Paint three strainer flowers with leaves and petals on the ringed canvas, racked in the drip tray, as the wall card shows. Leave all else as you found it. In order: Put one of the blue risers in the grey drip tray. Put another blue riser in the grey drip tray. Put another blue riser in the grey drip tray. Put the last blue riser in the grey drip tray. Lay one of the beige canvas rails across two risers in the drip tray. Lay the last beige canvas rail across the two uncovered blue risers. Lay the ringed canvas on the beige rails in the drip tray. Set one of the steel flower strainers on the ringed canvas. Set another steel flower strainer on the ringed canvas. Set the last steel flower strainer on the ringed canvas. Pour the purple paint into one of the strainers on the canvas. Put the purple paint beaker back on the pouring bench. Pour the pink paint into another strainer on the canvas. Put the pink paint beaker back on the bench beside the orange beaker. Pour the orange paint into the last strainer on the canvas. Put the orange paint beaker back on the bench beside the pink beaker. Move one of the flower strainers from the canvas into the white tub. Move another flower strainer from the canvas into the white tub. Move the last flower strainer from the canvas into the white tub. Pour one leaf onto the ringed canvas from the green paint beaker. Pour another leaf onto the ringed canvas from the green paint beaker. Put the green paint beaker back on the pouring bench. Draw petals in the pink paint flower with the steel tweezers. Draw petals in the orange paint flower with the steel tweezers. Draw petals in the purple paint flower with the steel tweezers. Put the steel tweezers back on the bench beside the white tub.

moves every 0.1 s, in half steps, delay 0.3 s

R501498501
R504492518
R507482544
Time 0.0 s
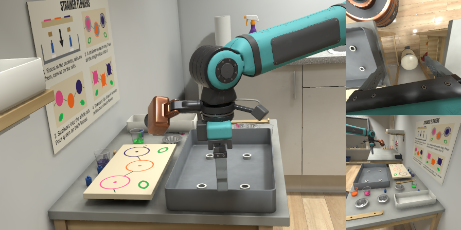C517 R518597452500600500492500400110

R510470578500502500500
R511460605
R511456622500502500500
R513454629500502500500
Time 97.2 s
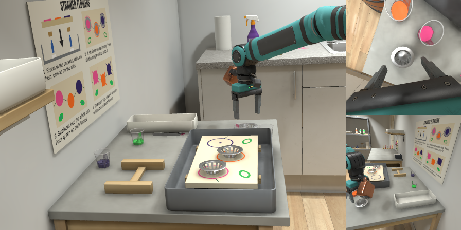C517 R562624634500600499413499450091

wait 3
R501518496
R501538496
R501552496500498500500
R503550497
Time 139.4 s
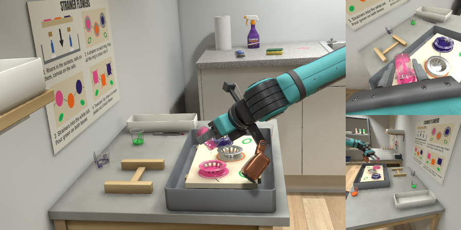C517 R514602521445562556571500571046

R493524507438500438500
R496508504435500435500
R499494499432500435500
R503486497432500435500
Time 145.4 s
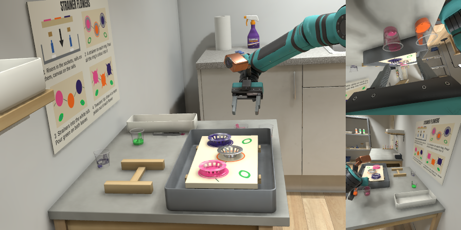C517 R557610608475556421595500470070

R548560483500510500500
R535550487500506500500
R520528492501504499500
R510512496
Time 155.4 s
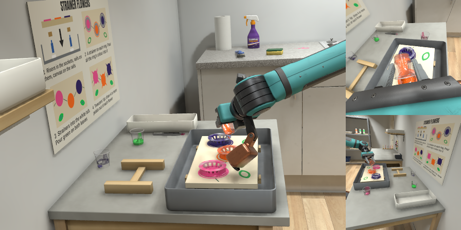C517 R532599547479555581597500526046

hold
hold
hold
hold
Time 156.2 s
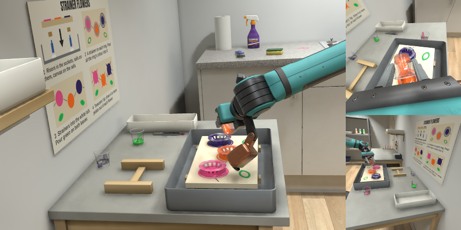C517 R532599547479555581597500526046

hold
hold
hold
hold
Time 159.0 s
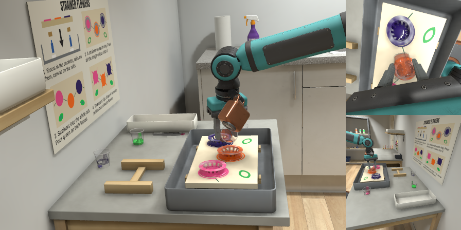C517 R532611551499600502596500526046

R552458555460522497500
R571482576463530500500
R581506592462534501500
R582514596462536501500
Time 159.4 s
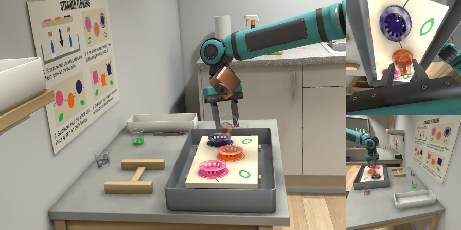C517 R536603555504594466598503520046

R581514598462536501500
R581514598462538501500
R581512600462536501500
R581512600463536500500
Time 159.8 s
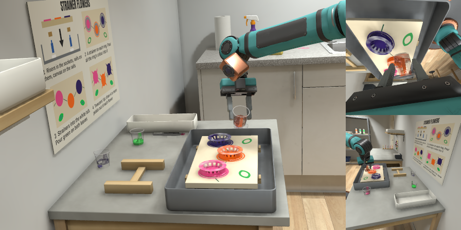C517 R549604571493583445600507498046

R581512600463536500500
R578518598465536501500
R568542585467532501500
R554570568475524500500
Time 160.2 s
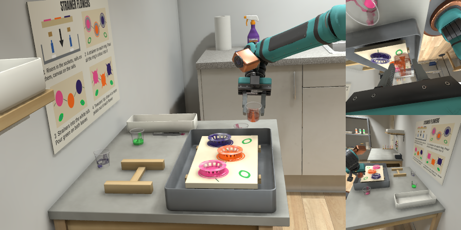C517 R562606589478569431597506474046

R534598540484514499500
R517608517
R507594501
R503572497
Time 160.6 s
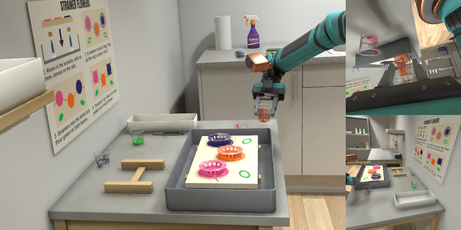C517 R572617602465556425591501459046

R501540499
hold
hold
hold
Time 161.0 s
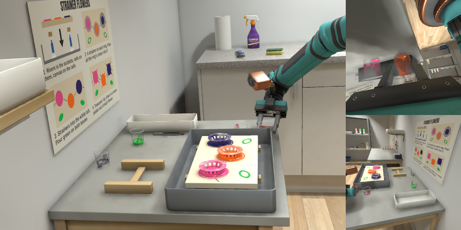C517 R573631603465555424591500458046

hold
hold
R501498496
R501496496
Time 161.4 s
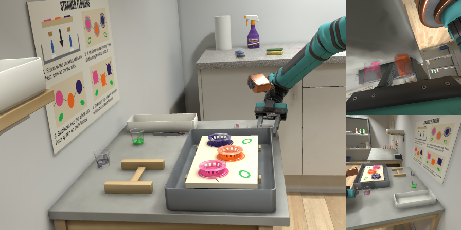C517 R573631603465556425591500458046

hold
R500496497
hold
hold
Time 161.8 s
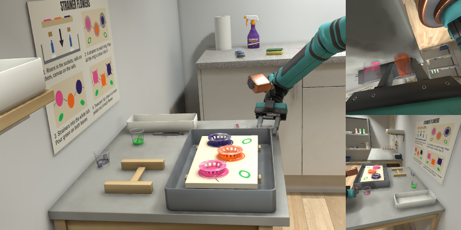C517 R573631603465556425591500458046

hold
hold
hold
hold
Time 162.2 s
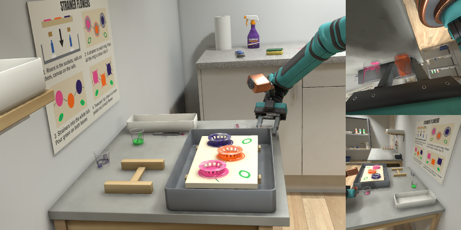C517 R573631603465556425591500458046

R501498499500500500523
hold
hold
hold
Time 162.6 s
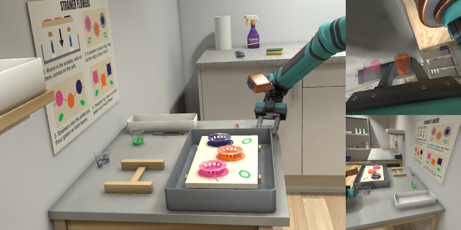C517 R573631603465556425591500458046

hold
hold
hold
hold
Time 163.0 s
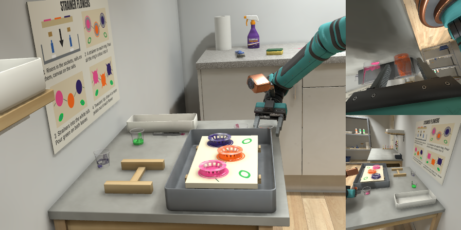C517 R573631603465556425591500458069

hold
hold
R501472499
R501442499
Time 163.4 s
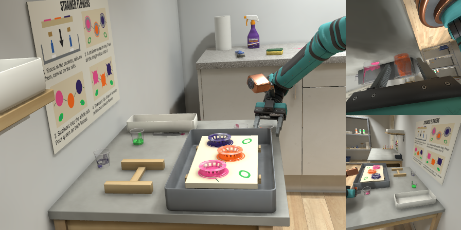C517 R573631603465556425591500458069

R497408494503498500500
R490396487508494500505
R466412469524484499500
R441442449540474497504
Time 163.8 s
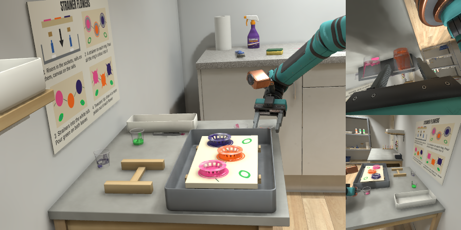C517 R573624603465556425591500458069

R418472435554466497500
R409490429561462496504
R408496431564460496500
R405496431564460496504
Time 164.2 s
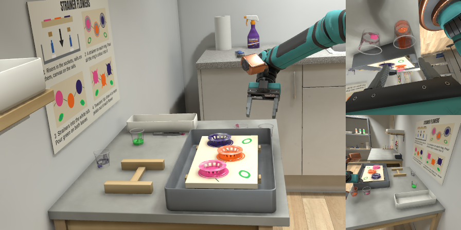C517 R564612596476571433596505471078

R404496432562458497500
R405496434562460497503
R409494438559462497500
R417494445554466497500
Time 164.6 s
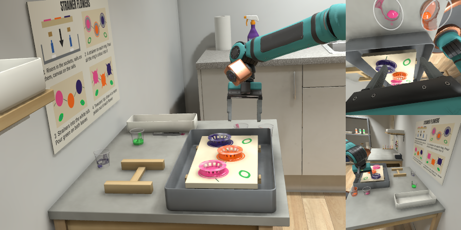C517 R547612584492592461600508498086

R432494455542472497500
R449494466531478500500
R472496480518488501500
hold
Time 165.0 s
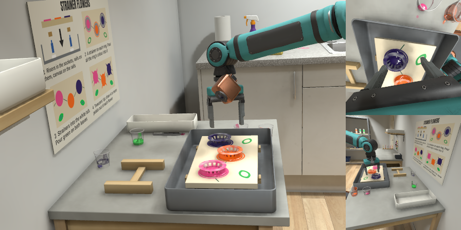C517 R532611574500600492598502521089

hold
R501498499
hold
hold
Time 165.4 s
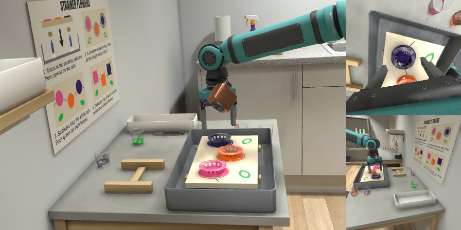C517 R529611572500600500596500526089

hold
R501520499
R501540499
R501554499
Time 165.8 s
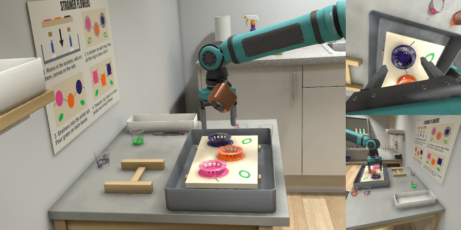C517 R529611572500600500596500526089

R501550499
R503534497
hold
hold
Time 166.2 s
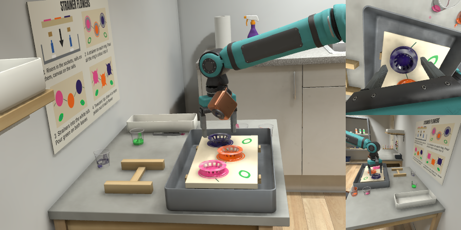C517 R529619572500600500596500526089

hold
R501498499500500500480
hold
hold
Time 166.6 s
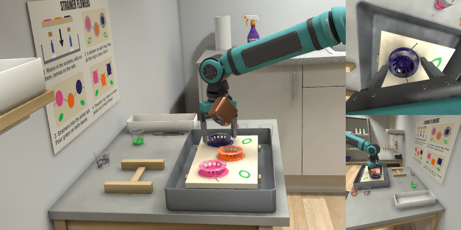C517 R529621572500600500596500526089

hold
hold
hold
R501492499500500500504
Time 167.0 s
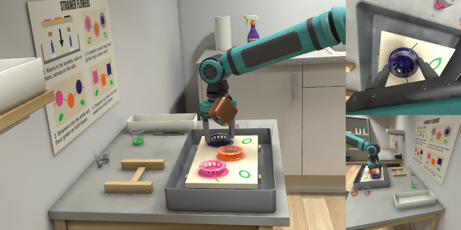C517 R529621572500600500596500526074

R501488499
R501484499
R501484499
R501484499
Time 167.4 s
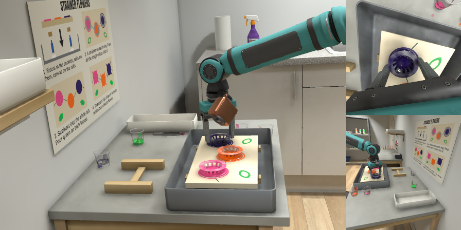C517 R529620572500600500596500526074

R501484499
R503484500
R501482501
R494476511500504500500
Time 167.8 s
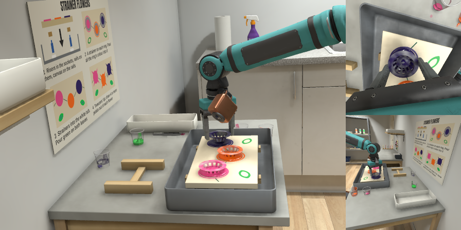C517 R529618572500600500596500526074

R484474527500508500500
R468480558500520500500
R451488586500528500500
R438496608500536500500
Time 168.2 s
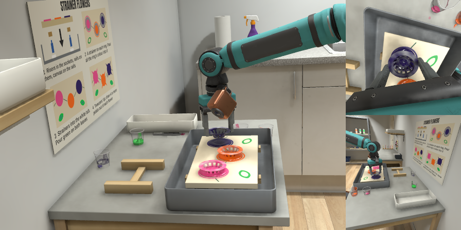C517 R528615574500600499597500525074

R434498617500538500500
R434498620501538501500
R434496620503538500500
R432496619503540500500
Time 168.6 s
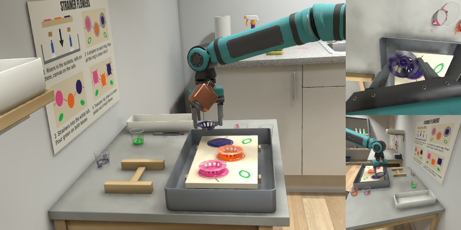C517 R519614588500600499600500508074

R432496619503540500500
R432498619501540501500
R434498617501538501500
R432498619501538501500
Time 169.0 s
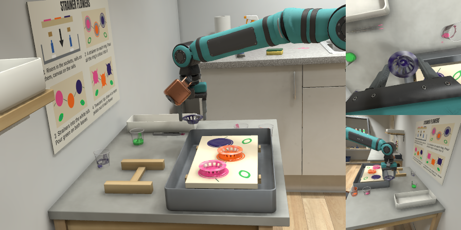C517 R506613612500600499598499481074

R431496617501538501500
R432496619501540501500
R434496617501540501500
R435500613503538500500
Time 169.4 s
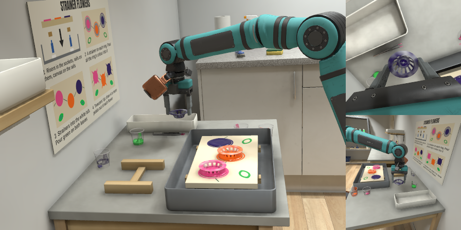C517 R494613633500600499591500459074

R439504606501534499500
R455518579500526500500
R473530547501516501500
R490526518
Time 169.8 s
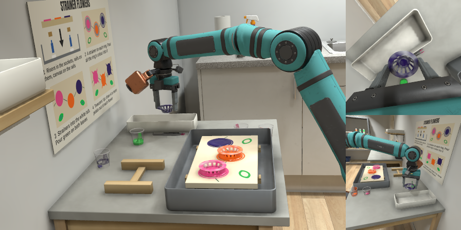C517 R482614653500600499579500439074

hold
hold
R501498499500500500500
hold
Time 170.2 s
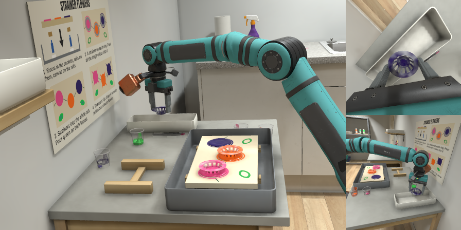C517 R478618659499600500575500433074

hold
hold
hold
R503518500
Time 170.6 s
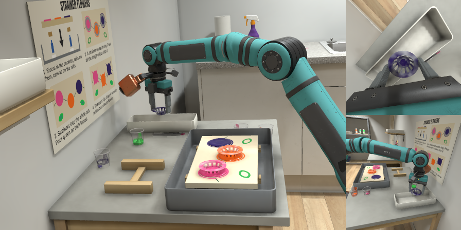C517 R478618659500600500575500433074

R503538500
R503558500
R501562499
R503558497
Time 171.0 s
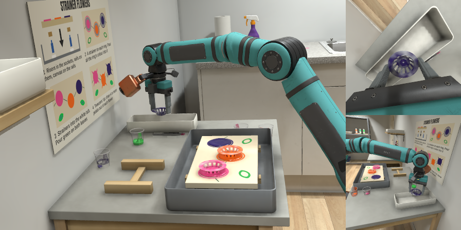C517 R479621659500600500575500433074

R503548497
R503528497
R501512499
R501500499
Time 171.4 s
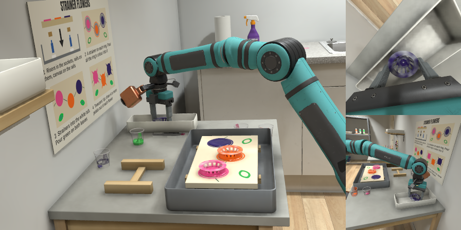C517 R479632659500600500575500433074

hold
hold
hold
hold
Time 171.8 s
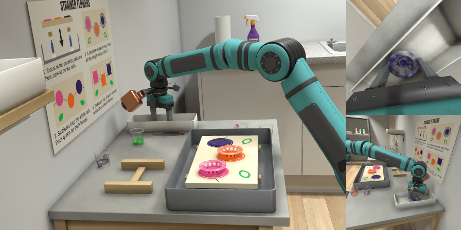C517 R479634659500600500575500433074

R501496499500500500510
R501496499500500500507
hold
hold
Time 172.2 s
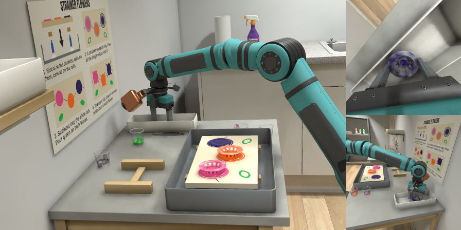C517 R479634659500600500575500433084

hold
hold
R503470497
R504440493
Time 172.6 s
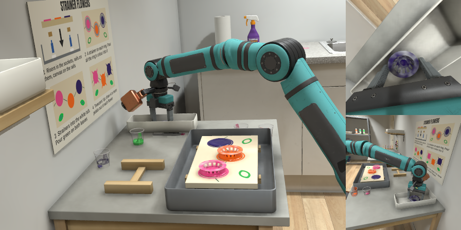C517 R479634659500600500575500434081

R507408476500498500500
R514398455500496500500
R523410424500490500500
R530432400500488500503
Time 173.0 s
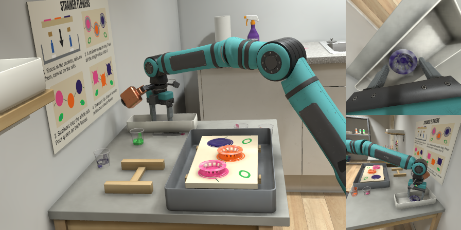C517 R479626658500600500575500434081

R532462380500484500500
R537482373500484500500
R537492370500484500500
R538494368500484500500
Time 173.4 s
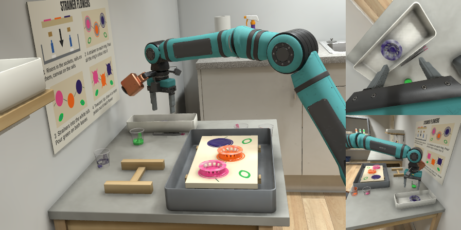C517 R483614643500600500579500439084

R537494370500484500500
R537494370500482500500
R537494370499484499500
R538494371497484500503
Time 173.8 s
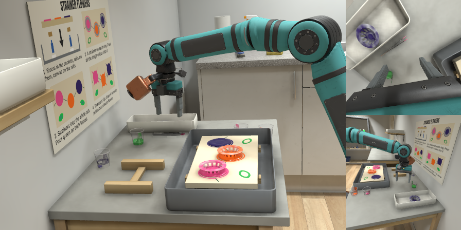C517 R489613621500600500585500447084

R538494368497484500500
R538494368499484501500
R538494368500484500500
R537494370500484500500
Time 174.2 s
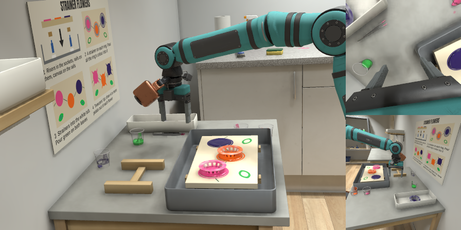C517 R495613599500600500590500456087

R537494370499482499500
R537494370499482499500
R538494371499484501500
R538494371499484501503
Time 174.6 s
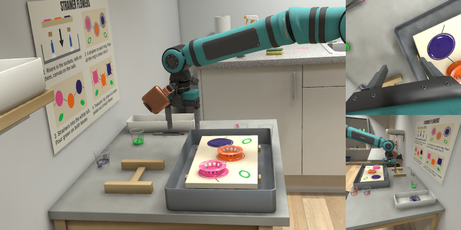C517 R502612576500600500594500465087

R540494370499484501500
R537496370499484499500
R537496370499484499500
R535494371499484499500
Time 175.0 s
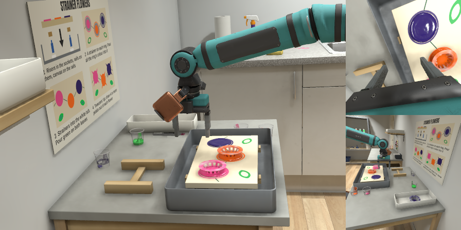C517 R508612554500600500597500475090

R537494373499484501500
R534494381499484501500
R528496401497486500500
R523496426
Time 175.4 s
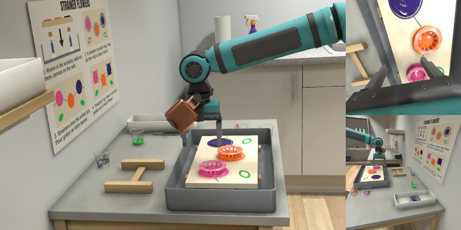C517 R514611532500600501599500484090

R513498456499496499500
hold
hold
hold
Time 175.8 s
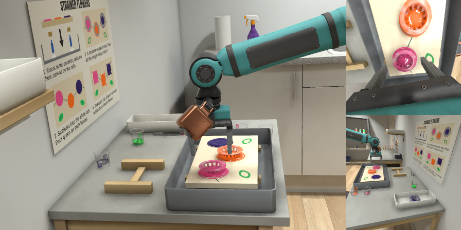C517 R518611517500600500600500491090

hold
hold
hold
hold
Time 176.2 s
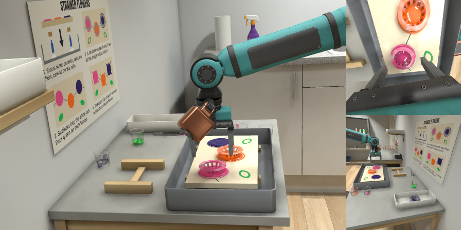C517 R518611517500600500600500491090

hold
R501498501
hold
hold
